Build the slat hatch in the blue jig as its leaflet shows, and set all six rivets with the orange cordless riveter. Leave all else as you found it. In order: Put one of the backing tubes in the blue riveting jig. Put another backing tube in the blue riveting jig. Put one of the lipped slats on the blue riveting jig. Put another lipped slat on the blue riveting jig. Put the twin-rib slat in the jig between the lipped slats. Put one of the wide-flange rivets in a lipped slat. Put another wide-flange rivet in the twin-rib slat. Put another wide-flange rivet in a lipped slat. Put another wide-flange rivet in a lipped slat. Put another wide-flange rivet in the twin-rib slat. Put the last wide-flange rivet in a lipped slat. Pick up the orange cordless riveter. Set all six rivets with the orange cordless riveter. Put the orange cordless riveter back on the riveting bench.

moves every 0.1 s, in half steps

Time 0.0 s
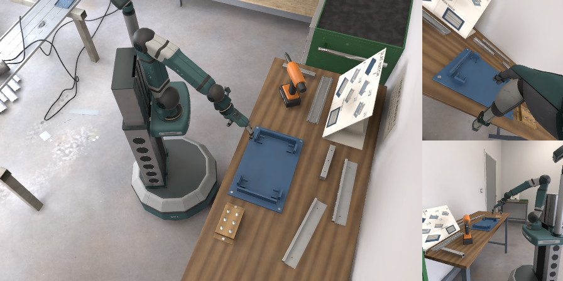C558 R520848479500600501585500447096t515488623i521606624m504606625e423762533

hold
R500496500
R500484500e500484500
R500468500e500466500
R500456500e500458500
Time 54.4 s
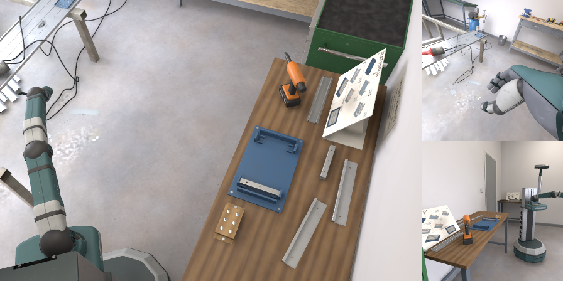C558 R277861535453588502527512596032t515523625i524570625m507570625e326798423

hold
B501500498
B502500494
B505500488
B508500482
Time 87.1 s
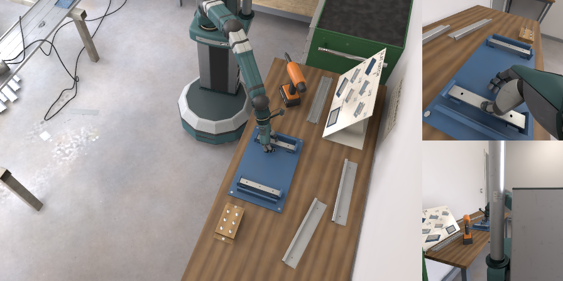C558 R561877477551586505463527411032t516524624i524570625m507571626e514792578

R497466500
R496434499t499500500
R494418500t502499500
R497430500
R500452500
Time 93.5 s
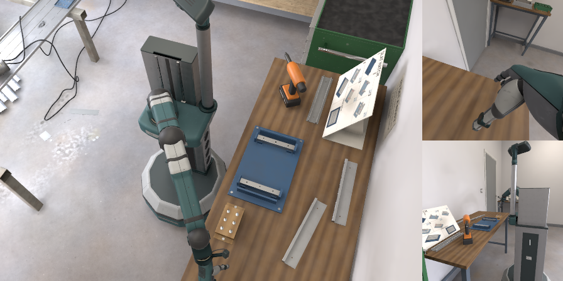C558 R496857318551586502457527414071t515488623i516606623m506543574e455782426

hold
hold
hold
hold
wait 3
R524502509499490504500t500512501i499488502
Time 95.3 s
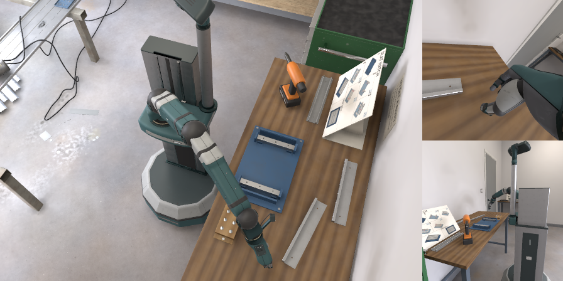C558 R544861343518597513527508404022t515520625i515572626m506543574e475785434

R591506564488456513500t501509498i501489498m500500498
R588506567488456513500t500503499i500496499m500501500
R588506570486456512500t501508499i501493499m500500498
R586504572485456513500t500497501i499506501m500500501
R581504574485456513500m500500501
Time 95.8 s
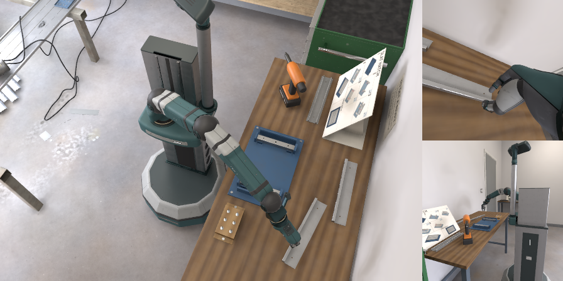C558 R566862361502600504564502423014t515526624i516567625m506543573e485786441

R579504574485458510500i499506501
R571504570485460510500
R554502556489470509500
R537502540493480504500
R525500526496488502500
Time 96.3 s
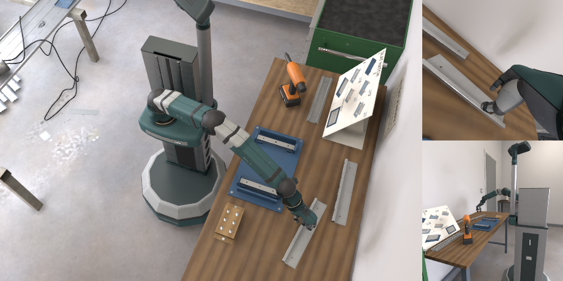C558 R581863375494600492583500445020t515523624i515571625m506544574e492787448

R515500517496492502500
R506500508499496501500
hold
hold
R501524501
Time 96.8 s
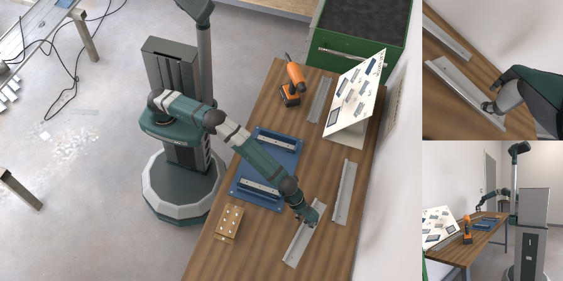C558 R582864377494599491585500447020t515523624i515571625m506544574e493788449

R501548501499498499500
R501566501
R499568501
R499558501
R500538500
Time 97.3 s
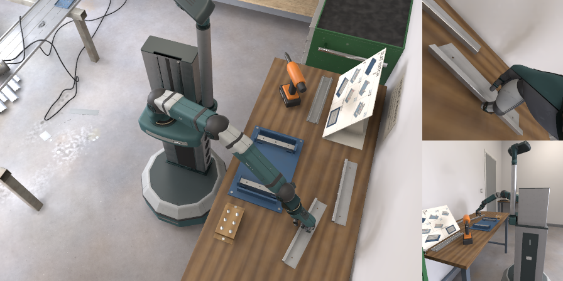C558 R582880377494599490585500448020t515523624i515571625m506544574e495795447

R499522501
R497512500
R499504499
R500502500
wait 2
Rt500506500i500496500
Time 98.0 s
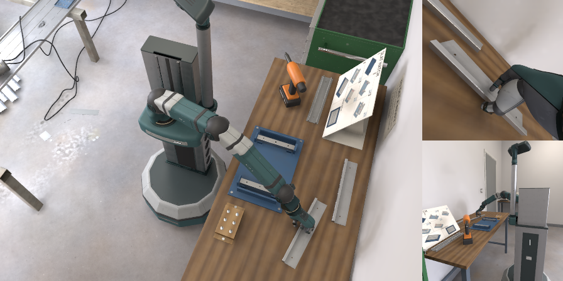C558 R582882377495599490585499447019t515523624i515571625m506544574e496796447

hold
Ri500496500
Rt500505500i500498500
Rt500504500i500500499
Rt500504500i500500499
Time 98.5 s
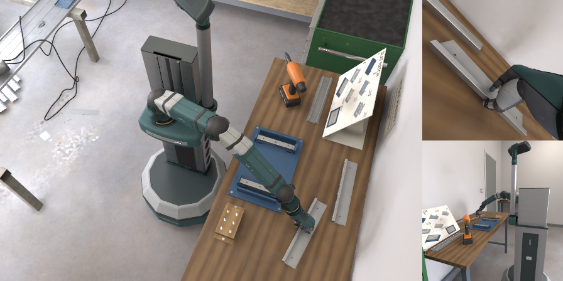C558 R582882377495599490585499447011t515531625i515570625m506544574e496797447

Rt500504500i500499500
Rt500504500i500502501
Rt500503499i501498500
Rt500506498i501495499m500500498
hold
Rm500500497
Rt500506498i500495499
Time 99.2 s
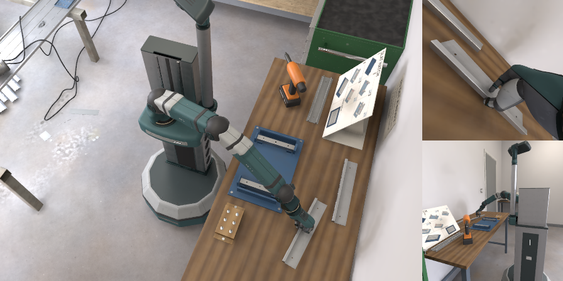C558 R582882377495599490585499447006t515534624i516567625m506544571e496796447

Rt500507498i500496499m500500498
Rt501508498i501495499m500500498
Ri501494499m500500498
Rt501508498i501495499m500500498
Rt500508498i500494499
Rt501509497i501493498m500500498
Rt501510497i501492498
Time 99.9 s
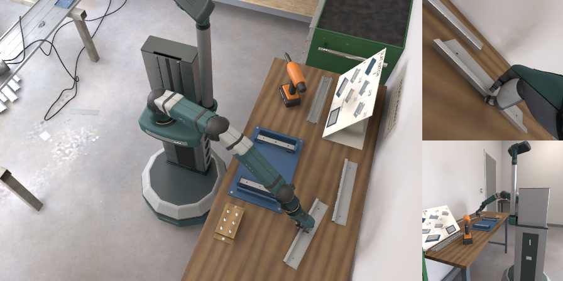C558 R582882377494599490585500448000t515539623i516562624m506544567e496797447

Rt501512496i501491497
Rt501513495i501490497m500501499
Rt501513495i501489497m500501499
Rt502514494i502487496m500501498
Rt502515494
Rt502517494i502485495
hold
Rt502519492i502483494m500500499
Rt502520491i503482493m500500498
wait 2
R499486499
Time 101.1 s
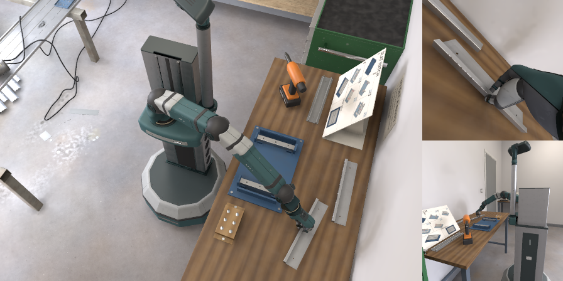C558 R582882377494599490585500448000t515541623i516562624m506545563e496797447

R500472500
R500454500
R500440500
R500434500
R500440500
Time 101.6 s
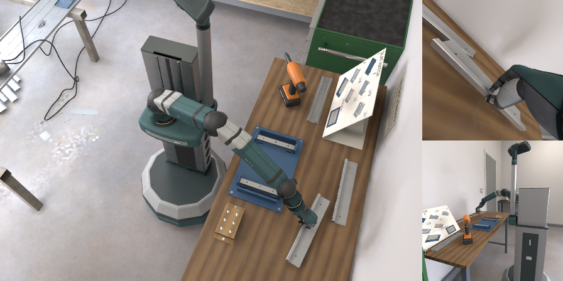C558 R582869377494599490585500448000t515541623i516562624m506545563e494790448

R500454500
R500468500
R499480501
R499486501
hold
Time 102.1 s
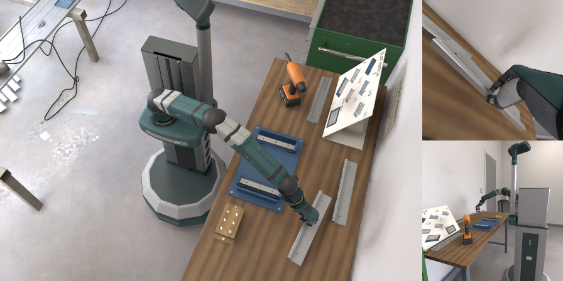C558 R582863377494599490585500448000t515541623i516562624m506545563e493787449

hold
hold
B496500500
B484500500
B468500500
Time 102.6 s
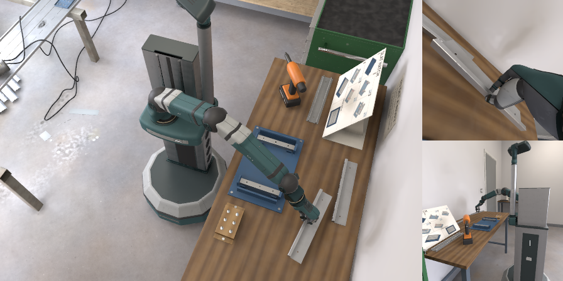C558 R583863381494599491585500447000t515541623i516562624m506545563e494787452

R500494506 B456500501
R500494503 B452500501
B457500500
B468500500
Rt503518492i503480492 B484500500
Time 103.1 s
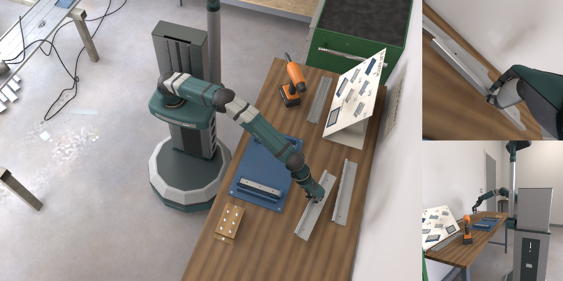C558 R592862402494599490585500448000t515541623i516562624m506545563e502787473

hold
hold
hold
hold
hold
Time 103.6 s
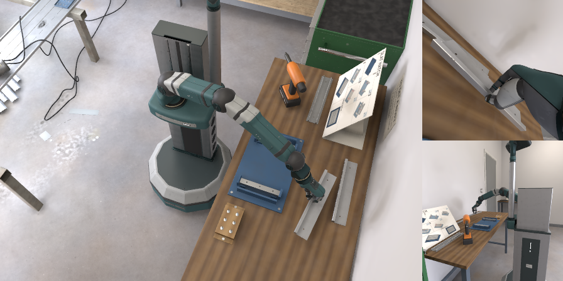C558 R591862402494599490585500448000t515541623i516562624m506545563e502787474

hold
R486486520499498499500
R470474541496496499500
R454464558494494497500
R443464570496492499500
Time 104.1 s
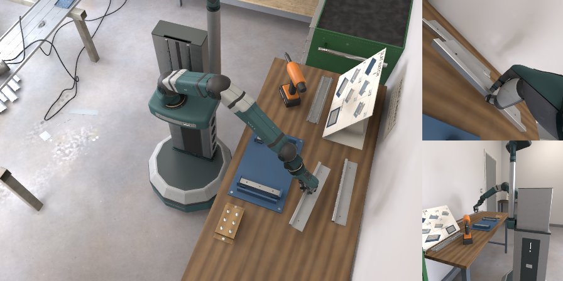C558 R584857411496599487587497451000t515541623i516562624m506545563e497773479

R436470574494492500500
R432476576494492500500
R429480576497494500500
R430484574497494500500
R429488573497494500500
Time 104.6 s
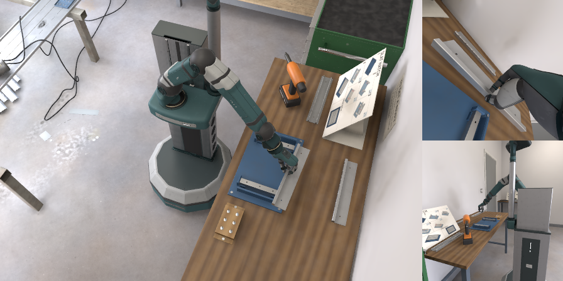C558 R565852431498598482590493457000t515541623i516562624m506545563e483752492

R424492572497496500500
R423496570497496500500
R423498570499496501500
R424502569499496501500
R426506567497496500500
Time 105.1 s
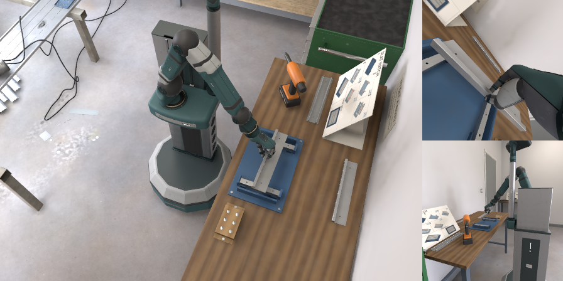C558 R544852450500598478592491461000t515541623i516562624m506545563e468740505

R432514560497496500500
R442524550499496501500
R461538532
R481546518
R495544506
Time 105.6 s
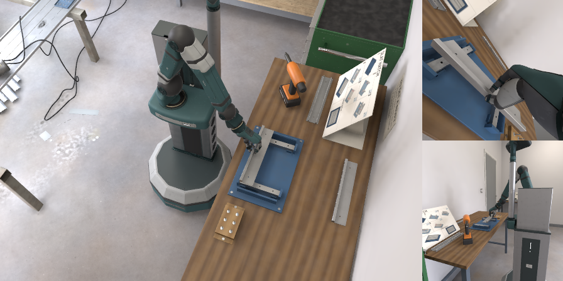C558 R533861459500597477592491463000t515541623i516562624m506545563e464739508

R499536501
R499522501
R499512501
hold
hold
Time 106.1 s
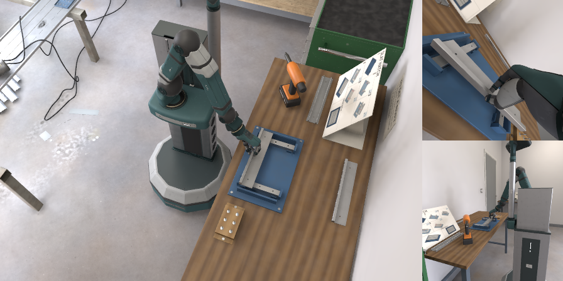C558 R533866460500597478592492463000t515541623i516562624m506545563e468741505

hold
hold
R500508500497498500500
R501516501
R501518501499498499500
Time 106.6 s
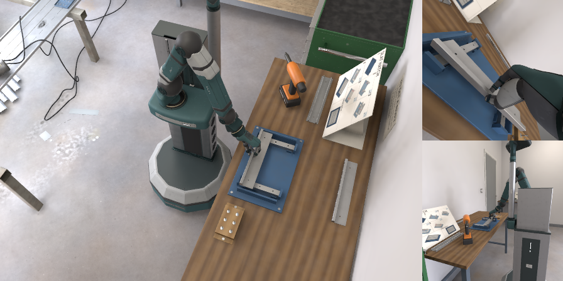C558 R533869460500597477593491464000t515541623i516562624m506545563e470742504

R500514500
R499508501
R500504503
R503500508500500497500
R505500510
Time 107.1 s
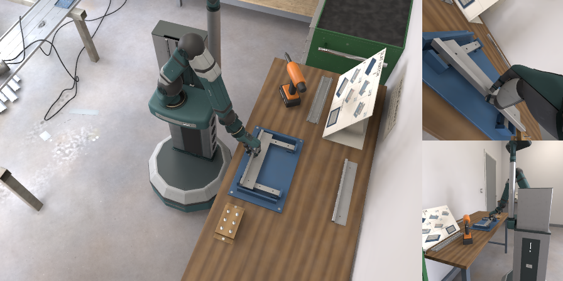C558 R533871461501597476593490464000t515541623i516562624m506545563e472743503

R503504506503500500500
R501508501503500503500
R500510500503500503500
R500508500
R499506499501500501500t502518493
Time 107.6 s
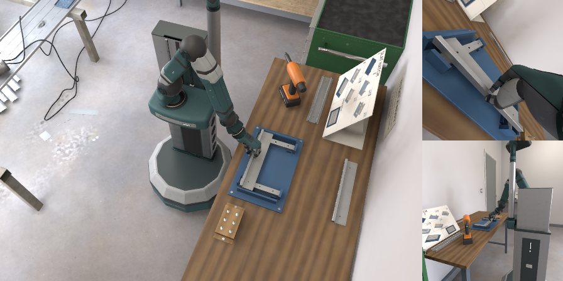C558 R534873461499598478593493464000t515541623i516562624m506545563e474744501

R499506499
R494502500501500501500
R490500502
R489498503499500501500
R492498503
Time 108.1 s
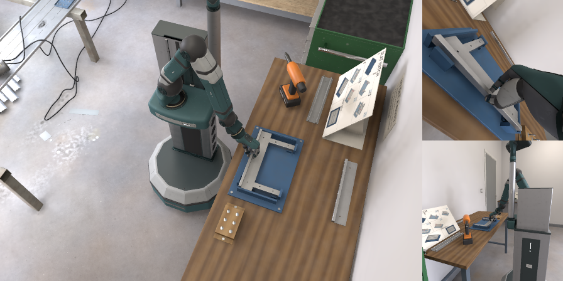C558 R532874461498598479593494464000t515541623i516562624m506545563e474744501

R493498502
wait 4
R499498501
hold
hold
hold
R499498501500500500500
hold
hold
hold
Rt501512495i502485495
Rt501504499i501496499
Rt500499500i500501500
R499500499t500497500i500503500
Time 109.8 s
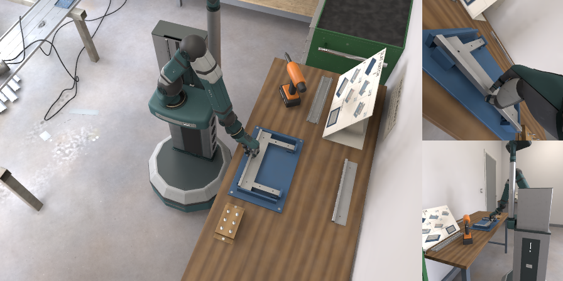C558 R532874461498598479593494464000t515540624i516564625m506545563e474744501

Rt500497500i500503500
R500500500t500497500
Rt500497500m500500501
Rt500492500i500499500m500499505
Ri499498500m500500506
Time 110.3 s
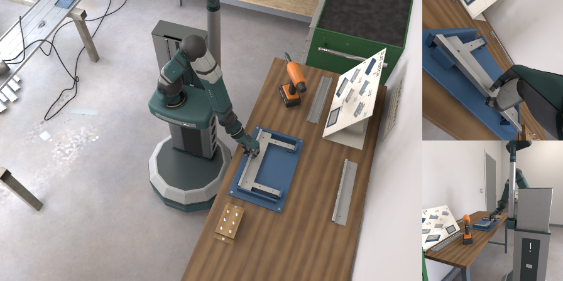C558 R532874461498598479593494464006t515534624i516566625m506544566e474744501

Rt500493501m500500506
Rm500500502
Rm500500502
Rm500500502
R500494500
R499476499m500500502
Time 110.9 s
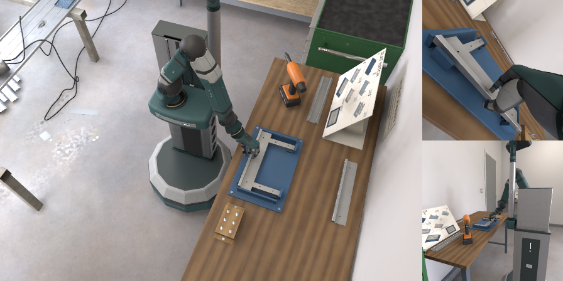C558 R532874461498598479593494464011t515528625i515565625m507544571e474744502

R497452500m500500502
R499428499m500500502
R507416493m500500502
R532426475503502500500i500500501
R557446457506506500500m499500502
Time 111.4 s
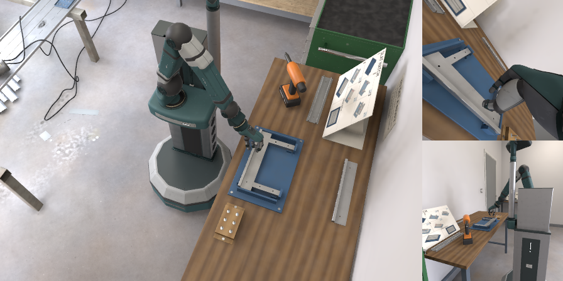C558 R536854458498598480592494462011t515528625i515565625m507544573e462738510

R575468444507508498500
R580482438506508497500
R580490438506508497500
R580496438506508497500
R582498437506508497500
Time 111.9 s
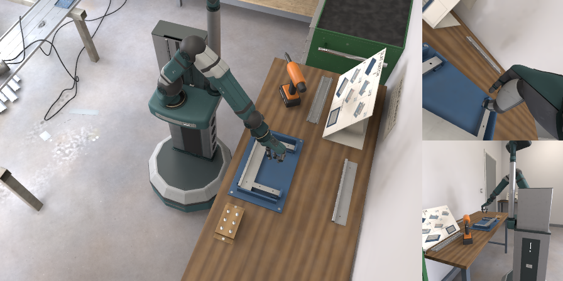C558 R556851443498599486589496456011t515528625i515565626m506544574e474744501

R582500437506508497500
R580504435504510496500
R580508435505510494500
R580512435507510496500
R579514434507512496500
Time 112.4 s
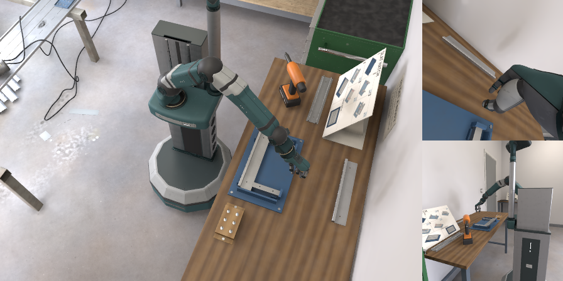C558 R578852426499600493585497447011t515528625i515565626m506544574e490759488

R576520434507512496500
R573526437507512496500
R570532440508514494500
R561534444508514494500
R541530459505512494500
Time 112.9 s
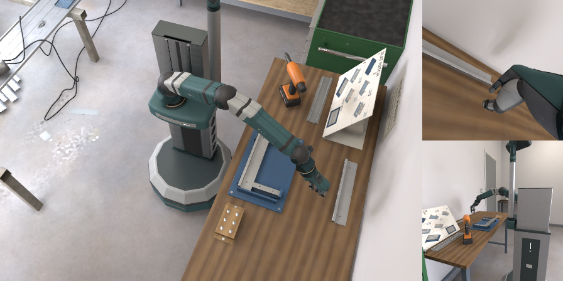C558 R599860408501600502577500436011t515528625i515565626m506544574e504786476

R525524474504508496500
R514514485501506496500
R508510491
hold
R500502500500500500500
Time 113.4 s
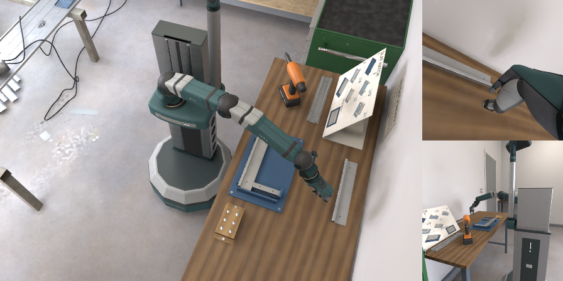C558 R602863405504600503575500434011t515528625i515565626m506544574e507796474

hold
hold
B501500501
B509500509
B521500523
B535501538
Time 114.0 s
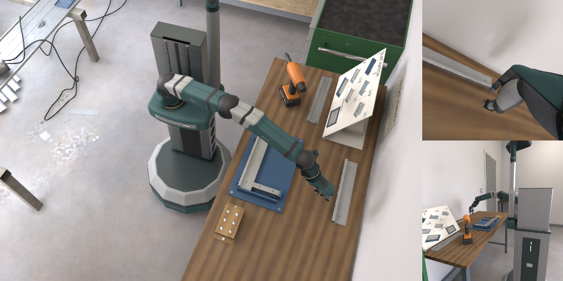C558 R604863407503600503577499436011t515528625i515565626m506544574e507796472

R500502500 B546502549
R501500501 B555503557
B559503562
R500500500 B559503563
B556503559
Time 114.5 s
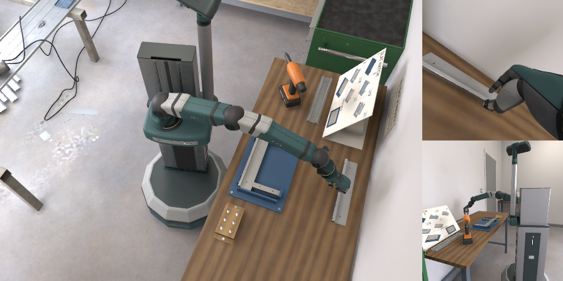C558 R622863415503600504589500454011t515528625i515565626m506544574e513796458

B550503552
B539502541
R500500500 B526501526
B512501511
R499498499
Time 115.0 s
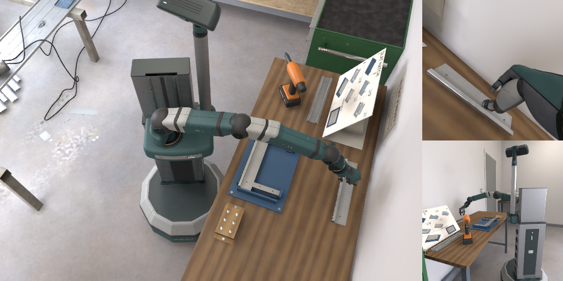C558 R632863422502600505594500466011t515528625i515565626m506544574e518797450

hold
hold
hold
hold
hold
hold
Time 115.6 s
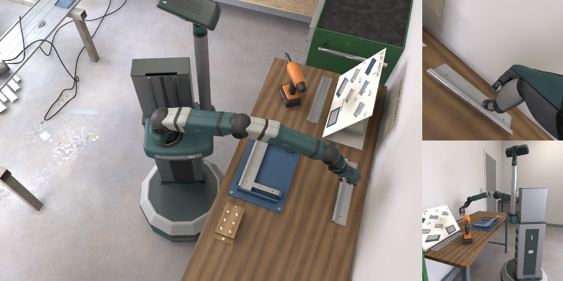C558 R631863422502600504594500466011t515528625i515565626m506544574e518797450

hold
R499524501t501494500i500506500
R499550501503502500500
R500568503t500495500
R499572501
